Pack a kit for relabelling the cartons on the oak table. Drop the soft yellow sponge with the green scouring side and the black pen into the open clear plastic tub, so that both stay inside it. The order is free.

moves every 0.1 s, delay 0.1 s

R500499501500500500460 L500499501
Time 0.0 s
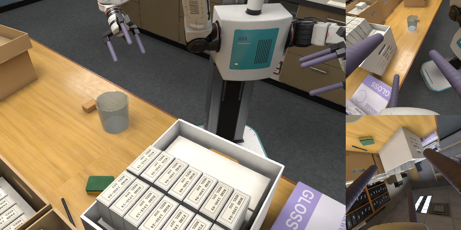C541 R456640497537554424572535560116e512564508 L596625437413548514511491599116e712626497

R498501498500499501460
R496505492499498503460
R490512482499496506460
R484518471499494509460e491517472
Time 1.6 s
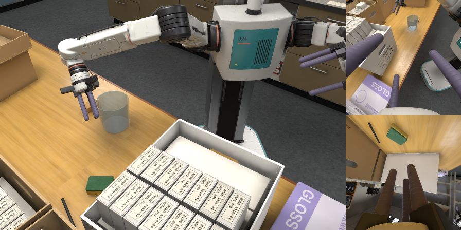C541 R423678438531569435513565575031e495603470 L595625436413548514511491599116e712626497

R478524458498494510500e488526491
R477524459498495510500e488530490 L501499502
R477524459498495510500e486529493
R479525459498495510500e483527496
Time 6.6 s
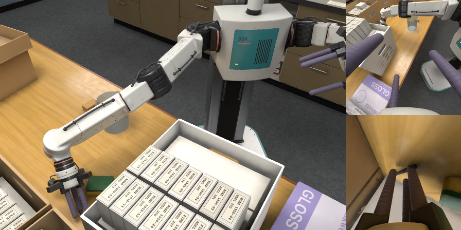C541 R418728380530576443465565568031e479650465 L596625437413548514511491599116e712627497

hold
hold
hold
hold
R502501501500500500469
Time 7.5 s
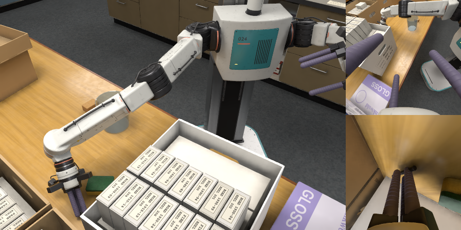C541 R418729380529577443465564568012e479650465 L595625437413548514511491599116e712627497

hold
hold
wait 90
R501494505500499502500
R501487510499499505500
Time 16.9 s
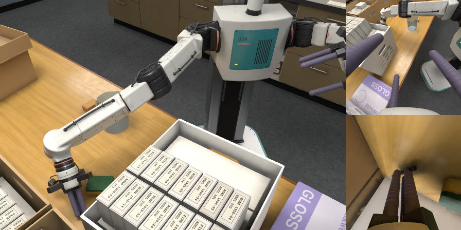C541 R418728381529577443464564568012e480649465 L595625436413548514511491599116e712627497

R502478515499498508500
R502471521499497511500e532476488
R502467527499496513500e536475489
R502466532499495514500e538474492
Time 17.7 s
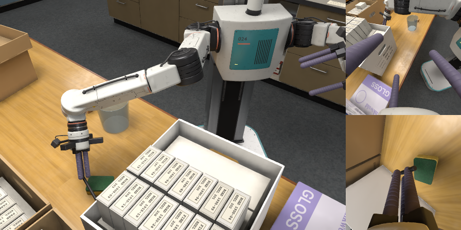C541 R419703407504582443435545561012e511627457 L595625437413548515512491599116e712626497

R503469546505494514500e530490500
R503470546505493514500e527492501
R502470547506493513500e524495501
R502470547507493512500e521497501
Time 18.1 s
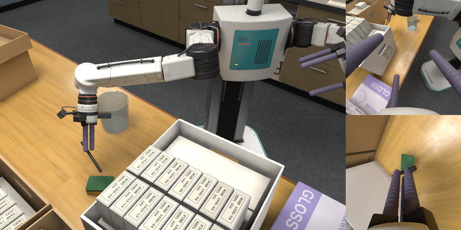C541 R421690427491586450421525556012e523623457 L596625436413548515512491599116e712627497

R503471547507493512500e518499501
R503472549508493511500e515500501
R503474550508492510500e513502500
R503476550509492509500e508503500
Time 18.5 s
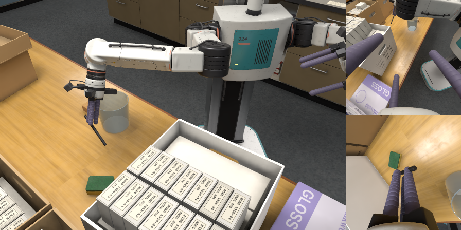C541 R422678447481589457413505549012e530623458 L596625436413548515512491599116e712627497

R503479552510492508500e504502500
R504482553510492508500e502505499
R504486555510492507500e498507498
R504492556510492506500e494510497
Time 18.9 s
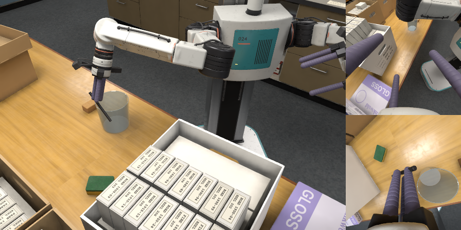C541 R425670470475591468408488537012e531624457 L596625437413548515512491599116e712627497

R504496555510492505500e490512496
R504501552510492504500e488513496
R504503545509493503500e488514496
R503503533506496502500e488512498
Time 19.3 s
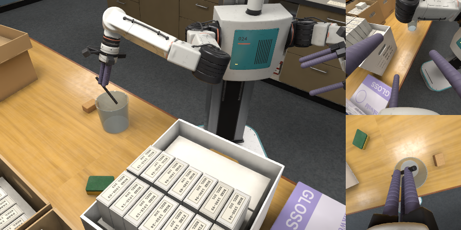C541 R427670492472593477405478524012e526628456 L596625437413548514511491599116e712627497

R501502520504498501500
R500501509502499500500
hold
hold
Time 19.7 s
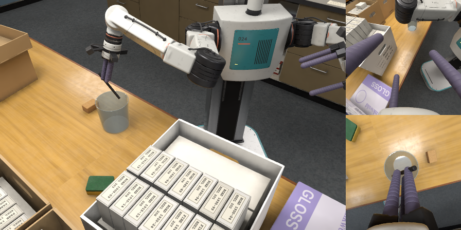C541 R427671497472594480405476521012e523630456 L596625436413548514511491599116e712627497

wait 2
R500500502
hold
R499500501
hold
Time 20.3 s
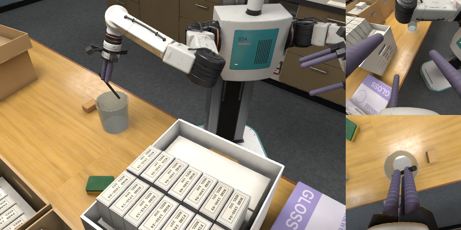C541 R427671497472594480405476521012e523630456 L596625436413548514511491599116e712627497

R500499501
hold
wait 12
R500504501
R500511501
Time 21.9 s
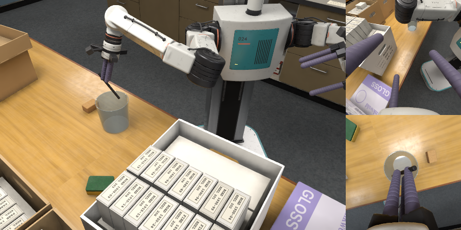C541 R427672497472594480405477521012e523630456 L596625436413548514511491599116e712627497

R500520501
R501528501e503520497
R501533501e503524497
R500535501e502523498
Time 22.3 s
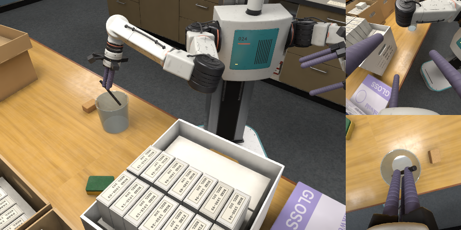C541 R427684497472594480405476521012e524637454 L596625436413548514511491599116e712627497

R500536502e503522498
R500536502e503521499
R501534501e505520499
R501530501
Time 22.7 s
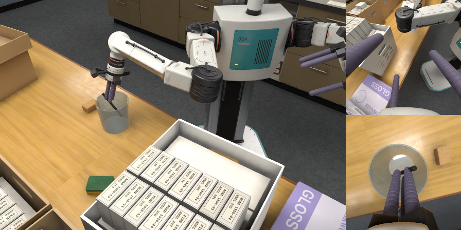C541 R427700497472594480405477521012e524646454 L595625436413548514511491599116e712626497

R500522501
R500514502
hold
R500500501
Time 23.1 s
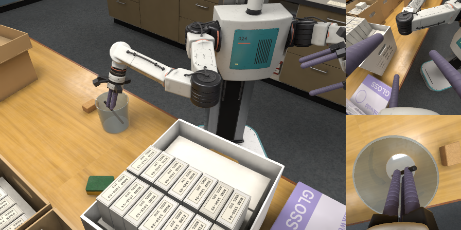C541 R427708497472594480405476521012e524649454 L596625436413548514511491599116e712626497

hold
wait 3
R501500501500500500527
hold
R500499501
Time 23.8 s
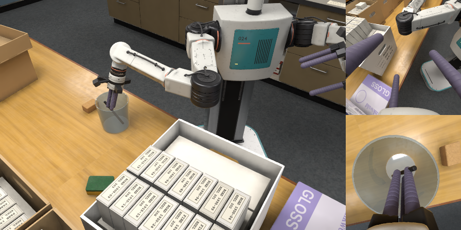C541 R427708497472594480405476521021e524649454 L596625436413548514511491599116e712626497

hold
hold
R500495501
R500489501
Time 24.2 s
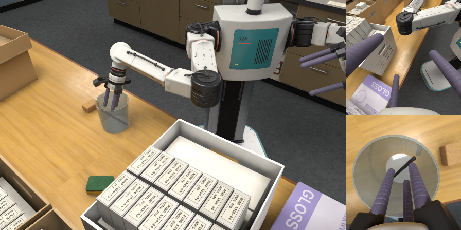C541 R427707497472594480405476521039e524649454 L596625436413548514511491599116e712626497

R500479501e501494499
R500469501e502489500
R500464501e502483500
R500463501e500481501
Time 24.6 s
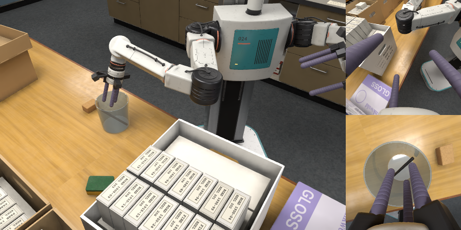C541 R427697497472594480405476521039e524643454 L596625436413548514511491599116e712627497

R500470501e500486501
R500481501e503491500
R500490501
hold
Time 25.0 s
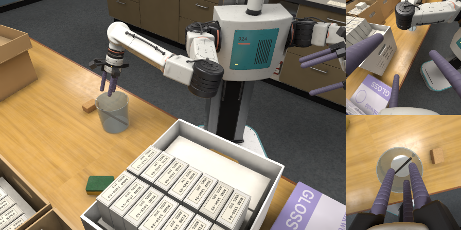C541 R427686497472594480405476521039e523638454 L596625437413548514511491599116e712626497

R500499501
hold
R500499500500500500540
R501498495499500500540
R501497489497500499540
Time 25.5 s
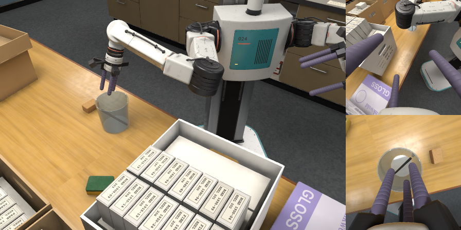C541 R427685497472594480405476521053e524637454 L596625436413548514511491599116e712627497

R502496477495499497531e507489502
R502494464493498495500e509483503
R502494454491498493500e508477504
R502496450490498491500e504474505
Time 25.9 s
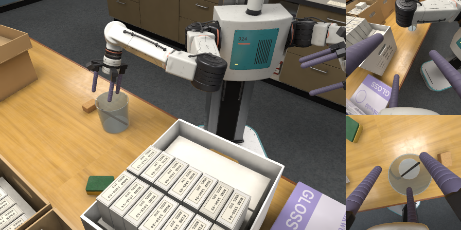C541 R428683484478593471404484521097e527630456 L596625436413548514511491599116e712626497

R501498448490498490500e498475506
R500500449491498489500e492477506
R499503449493498487500e485481505
R498506450495497485500e478483505
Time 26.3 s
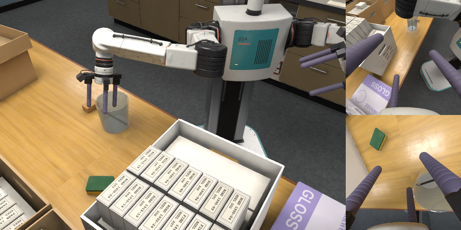C541 R427683460494591458402502519097e523619458 L596625436413548514511491599116e712627497

R498508451497497484500e471485506
R498510452498497484500e468490506
R498513455500497485500e465497505
R499515458502497485500e462502505
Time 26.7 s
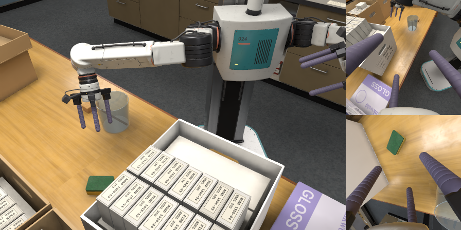C541 R426688438518588456405527515097e509615461 L595625436413548514511491599116e712627497

R500516462504497485500e462507505
R501518466506497487500e463512505
R503520471507497488500e465517505
R505522476508497490500e467522504
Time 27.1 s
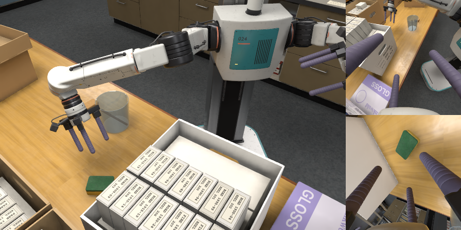C541 R426696421539585464412546513097e493619464 L595625436413548514511491599116e712627497

R505523479508497491500e468525505
R506523482508497492500e469527506
R507523487508497493500e471530506
R507521489508497494500e473532508
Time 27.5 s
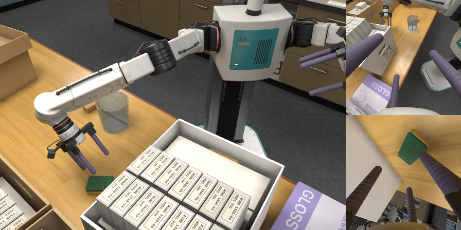C541 R428706411553582478419556515097e479630467 L595625436413548514511491599116e712627497

R505516492506498495500e477529509
R504511496504499497500
R503505500502500499500
hold
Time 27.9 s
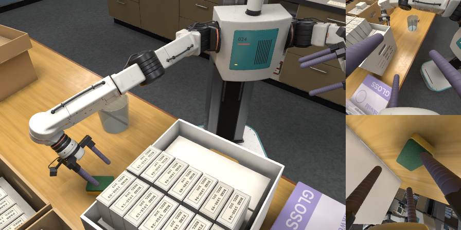C541 R430714408559580487422560518097e473638470 L595625436413548514511491599116e712627497

hold
hold
R500499501
hold
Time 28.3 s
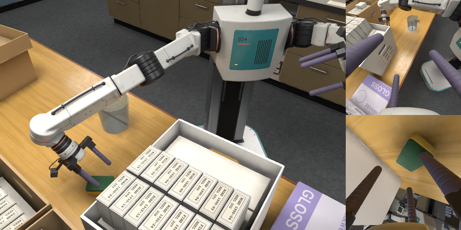C541 R430713408558580486422560518097e473638470 L595625436413548514511491599116e712627497

R502502501
R505506500
R507513500
R506521500
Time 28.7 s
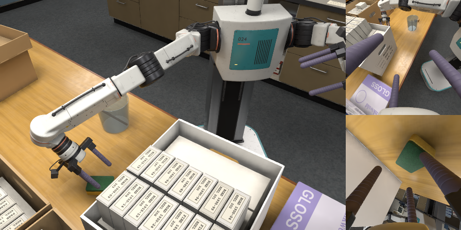C541 R431716408558580486422560518097e474640469 L595625436413548514511491599116e712627497

R504522500
R502516501
R501508502
hold
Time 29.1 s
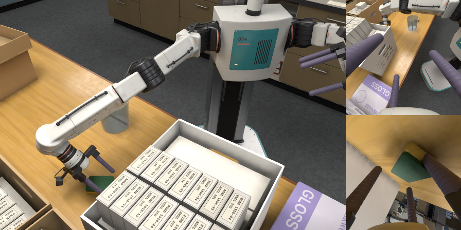C541 R432725407559580487422560518097e473645469 L595625436413548514511491599116e712627497

R502499501
hold
hold
hold
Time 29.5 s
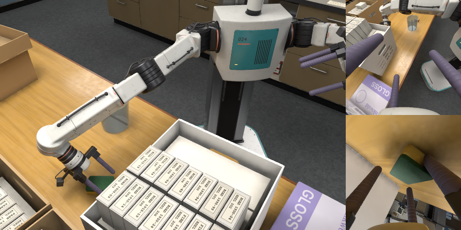C541 R432725407558580486422560518097e473645469 L595625436413548514511491599116e712627497

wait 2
R502497502
hold
R501498501
hold
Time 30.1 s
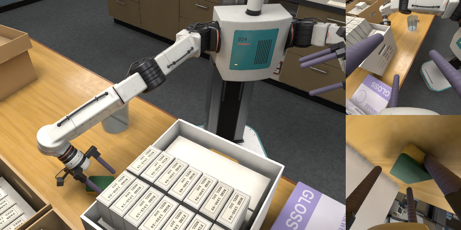C541 R433725407558580486422560518097e474645469 L595625436413548514511491599116e712627497

R501499501500500500460
R501498502500500500460
R501498502500500500460
R501498501500500500476
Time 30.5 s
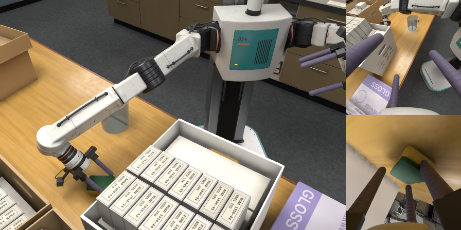C541 R432725407559580486422560518058e473645469 L595625436413548514511491599116e712627497

hold
hold
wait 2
R502492503500501500500
R502483505500503500500
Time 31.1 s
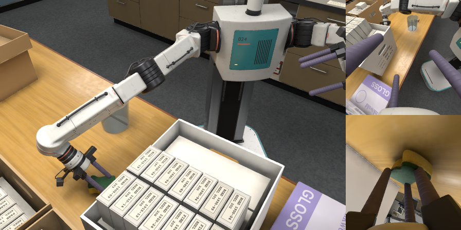C541 R432725407559580487422560519056e474644469 L595625436413548514511491599116e712627497

R501473509500505501500e515478493
R501467514500507501500e520471493
R501465520501510501500e521465495
R501467525501511500500e521466498
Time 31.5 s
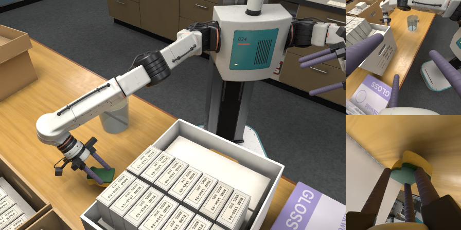C541 R433715411557580482423560524056e480634466 L595625436413548515511491599116e712627497

R501468529501512500500e520468499
R500470534502514501500e521468501
R500470538502515501500e522469503
R500471542501516500500e520473504
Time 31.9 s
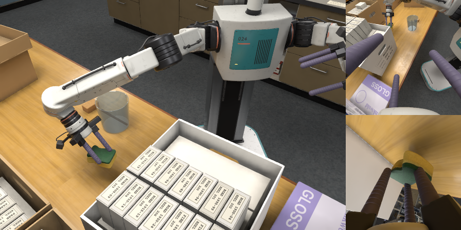C541 R433700425550581471430558542056e493614466 L595625436413548515512491599116e712627497

R500472544501517500500e519475505
R499475545502517500500e517477506
R499478546502517501500e515480506
R499482547502517501500e514483505
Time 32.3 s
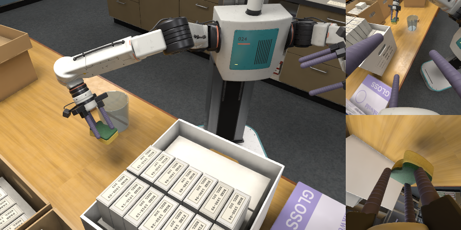C541 R432688444540582459444557560056e501603469 L595625437413548515512491599116e712627497

R499485547502517500500e511487505
R499488548502517500500e508491504
R499493549502517500500e506494502
R498498549502518501500e502497501
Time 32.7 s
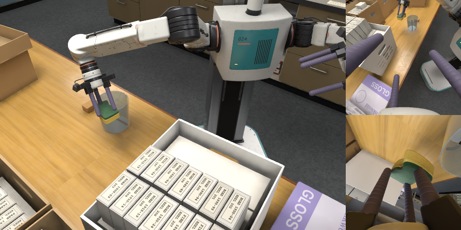C541 R432682465526583452461555574056e505598471 L595625436413548515512491599116e712627497

R498502549502518501500e499500500
R498506546502516500500e495504499
R499508540501514500500e492506499
R499507529501510500500
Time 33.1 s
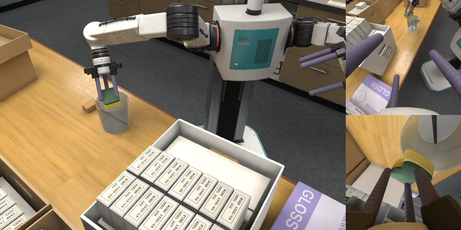C541 R432684485512584448481554582056e502598471 L596625437413548514511491599116e712627497

R499505518501506500500
R500502509
hold
hold
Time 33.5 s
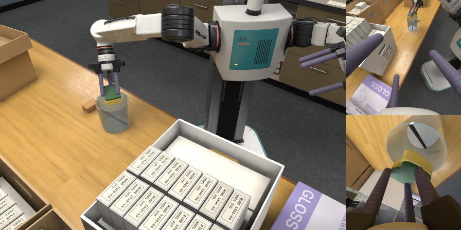C541 R432686492508585447488553584056e500599471 L595625436413548514511491599116e712627497

hold
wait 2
R500500501
hold
hold
